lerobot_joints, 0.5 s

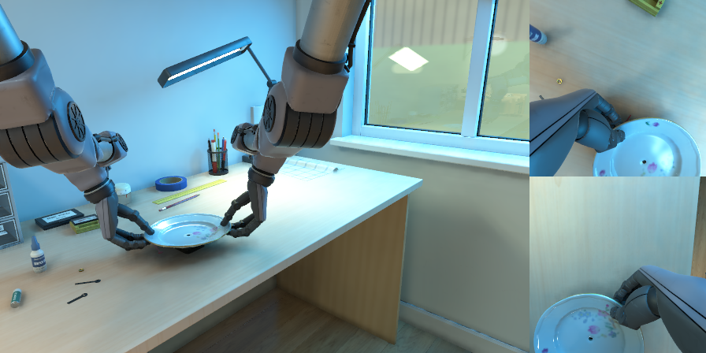R joints 22 -8 57 16 -75 92, 519 -95 52, 7 86 -50, 1 -50 -86, 0, tips 16 45 123, 21 59 125, 5 60 124, -12 59 121, -30 56 110. L joints 22 -8 56 16 -74 91, 520 89 51, 6 -87 -49, -1 -50 87, 0, tips 16 -46 123, 22 -60 125, 5 -60 124, -12 -58 122, -30 -56 110. Torso joints 586. Base. Camera -351 -1 430, 94 -21 -29, -22 -97 -2
{"right_j1.pos": 21.7, "right_j2.pos": -7.7, "right_j3.pos": 56.9, "right_j4.pos": 15.9, "right_j5.pos": -74.8, "right_j6.pos": 91.6, "right_grip.pos": 0, "right_thumb_x.pos": 16.0, "right_thumb_y.pos": 45.3, "right_thumb_z.pos": 122.7, "right_index_x.pos": 21.5, "right_index_y.pos": 59.0, "right_index_z.pos": 125.4, "right_middle_x.pos": 5.0, "right_middle_y.pos": 59.6, "right_middle_z.pos": 124.0, "right_ring_x.pos": -11.8, "right_ring_y.pos": 58.7, "right_ring_z.pos": 120.7, "right_little_x.pos": -30.0, "right_little_y.pos": 56.3, "right_little_z.pos": 109.6, "left_j1.pos": 22.3, "left_j2.pos": -8.0, "left_j3.pos": 55.6, "left_j4.pos": 16.3, "left_j5.pos": -74.2, "left_j6.pos": 91.2, "left_grip.pos": 0, "left_thumb_x.pos": 15.6, "left_thumb_y.pos": -45.8, "left_thumb_z.pos": 122.8, "left_index_x.pos": 21.6, "left_index_y.pos": -59.5, "left_index_z.pos": 125.2, "left_middle_x.pos": 5.0, "left_middle_y.pos": -59.9, "left_middle_z.pos": 124.5, "left_ring_x.pos": -11.7, "left_ring_y.pos": -58.0, "left_ring_z.pos": 121.5, "left_little_x.pos": -30.0, "left_little_y.pos": -56.3, "left_little_z.pos": 109.6, "t1.pos": 586.2, "forward.pos": 0.0, "left.pos": 0.0, "turn_left.pos": 0.0}

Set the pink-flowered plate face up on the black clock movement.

{"right_j1.pos": 22.1, "right_j2.pos": -7.6, "right_j3.pos": 56.0, "right_j4.pos": 16.0, "right_j5.pos": -74.2, "right_j6.pos": 91.5, "right_grip.pos": 0, "right_thumb_x.pos": 17.7, "right_thumb_y.pos": 54.6, "right_thumb_z.pos": 119.1, "right_index_x.pos": 20.5, "right_index_y.pos": 48.3, "right_index_z.pos": 121.5, "right_middle_x.pos": 5.0, "right_middle_y.pos": 57.2, "right_middle_z.pos": 123.0, "right_ring_x.pos": -11.9, "right_ring_y.pos": 58.0, "right_ring_z.pos": 120.5, "right_little_x.pos": -30.2, "right_little_y.pos": 56.2, "right_little_z.pos": 109.6, "left_j1.pos": 22.4, "left_j2.pos": -7.9, "left_j3.pos": 55.0, "left_j4.pos": 16.4, "left_j5.pos": -73.2, "left_j6.pos": 90.9, "left_grip.pos": 0, "left_thumb_x.pos": 16.6, "left_thumb_y.pos": -56.6, "left_thumb_z.pos": 117.6, "left_index_x.pos": 20.6, "left_index_y.pos": -50.7, "left_index_z.pos": 122.2, "left_middle_x.pos": 5.0, "left_middle_y.pos": -57.5, "left_middle_z.pos": 123.5, "left_ring_x.pos": -11.8, "left_ring_y.pos": -55.7, "left_ring_z.pos": 120.8, "left_little_x.pos": -30.2, "left_little_y.pos": -56.2, "left_little_z.pos": 109.6, "t1.pos": 586.3, "forward.pos": 0.1, "left.pos": -0.1, "turn_left.pos": 0.0}
